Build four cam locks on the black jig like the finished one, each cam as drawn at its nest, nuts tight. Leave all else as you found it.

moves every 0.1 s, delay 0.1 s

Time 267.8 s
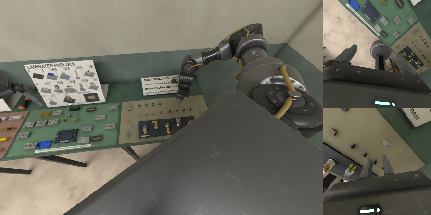C558 R536669375500600500546500589028e583562367 L383587304500600500581500558110e375502244 E464558

R502518516500484500500
R501518508500489500500
R501512502501494500500
R500506499
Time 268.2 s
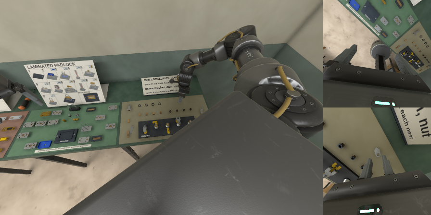C558 R537675383500600499524501597028e580564368 L383587304500600500581500558110e375502244 E464558

hold
hold
hold
R500505501
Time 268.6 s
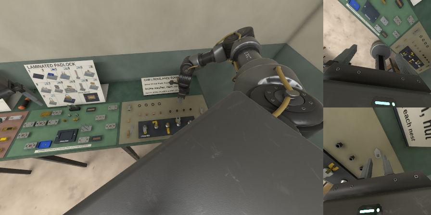C558 R537677383500600500522500598028e579565368 L383587304500600500581500558110e375502244 E464558

R500510501500501500500
R501513501
R501514501500501500500
R500513501500501500500
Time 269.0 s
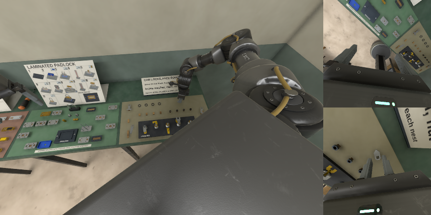C558 R538681383500600500523500597028e578568367 L383587304500600500581500558110e375502244 E464558

R500510500
R500506499
R500503500e497499501
hold
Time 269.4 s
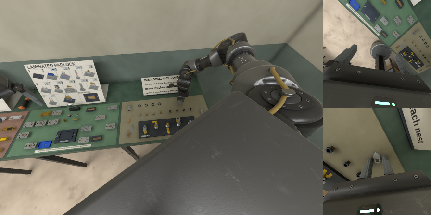C558 R538685383500600500524500597028e576570367 L383587304500600500581500558110e375502244 E464558

R500500500
hold
R501500500500500500481
hold
R500500500
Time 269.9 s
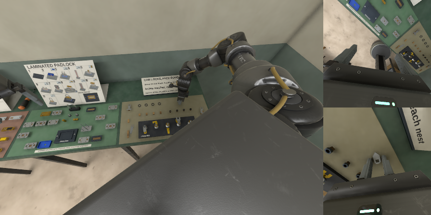C558 R538685384500600500524500597028e576570368 L383587304500600500581500558110e375502244 E464558

hold
hold
hold
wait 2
R500493500
